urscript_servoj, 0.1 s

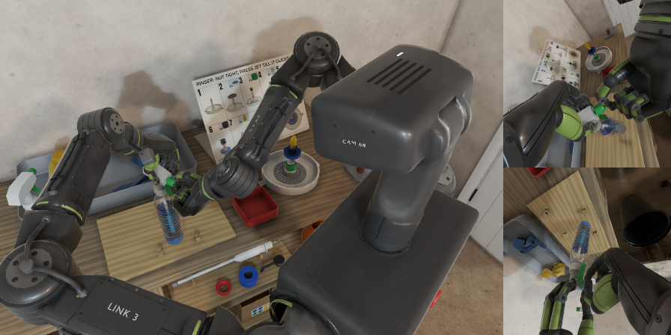R joints 116 11 -115 120 51 -67 -58, 489 23 1082, 99 13 -9, -11 16 -98, 0, tips 16 41 104, 20 50 106, 7 45 63, -10 43 56, -22 42 51. L joints 98 27 -88 79 116 -66 -38, 518 24 1088, 2 1 -100, -5 100 1, 22, tips 10 -26 124, 21 -62 125, 4 -63 125, -13 -63 122, -29 -63 109. Torso joints 451. Base. Camera -39 350 1694, 48 -55 -68, -75 -67 1
servoj([2.0329, 0.1952, -2.0113, 2.0963, 0.8878, -1.1735, -1.0065]) # right
rq_move(255) # right
set_thumb([0.016, 0.041, 0.104]) # right
set_index([0.020, 0.050, 0.106]) # right
set_middle([0.007, 0.045, 0.063]) # right
set_ring([-0.010, 0.043, 0.056]) # right
set_little([-0.022, 0.042, 0.051]) # right
servoj([1.7022, 0.4711, -1.5303, 1.3825, 2.0293, -1.1575, -0.6664]) # left
rq_move(196) # left
set_thumb([0.010, -0.026, 0.124]) # left
set_index([0.021, -0.062, 0.125]) # left
set_middle([0.004, -0.063, 0.125]) # left
set_ring([-0.013, -0.063, 0.122]) # left
set_little([-0.029, -0.063, 0.109]) # left
set_torso([0.451])
set_base([0.000, 0.000, 0.0000])

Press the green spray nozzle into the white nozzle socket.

servoj([2.0315, 0.1977, -2.0149, 2.0716, 0.8879, -1.1630, -1.0232]) # right
rq_move(253) # right
set_thumb([0.020, 0.058, 0.095]) # right
set_index([0.023, 0.034, 0.096]) # right
set_little([-0.022, 0.041, 0.052]) # right
servoj([1.7008, 0.4712, -1.5308, 1.3999, 2.0371, -1.1600, -0.6556]) # left
rq_move(236) # left
set_thumb([0.018, -0.061, 0.110]) # left
set_index([0.021, -0.046, 0.119]) # left
set_middle([0.005, -0.054, 0.121]) # left
set_ring([-0.012, -0.057, 0.120]) # left
set_little([-0.027, -0.060, 0.109]) # left
set_base([0.000, 0.000, -0.0001])
